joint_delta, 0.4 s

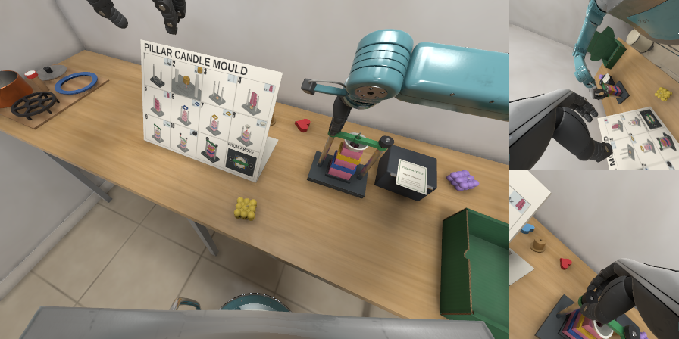R joints 97 41 -89 114 53 -94 96, 525 -183 180, 0 1 -100, 92 -40 0, 21, tips 15 28 124, 22 64 125, 4 64 125. L joints 97 43 -40 108 101 -92 -34, 451 152 419, 46 -3 -89, 7 100 0, 54, tips 15 -12 124, 21 -81 125, 4 -82 125. Torso joints 297. Base. Head 2 54. Camera 145 2 522, 58 2 -81, 3 -100 0

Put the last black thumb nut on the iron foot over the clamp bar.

R499499499500500500500503t499499500i500501500m500502500 Lt500500500i500500500m500500500 B500500500
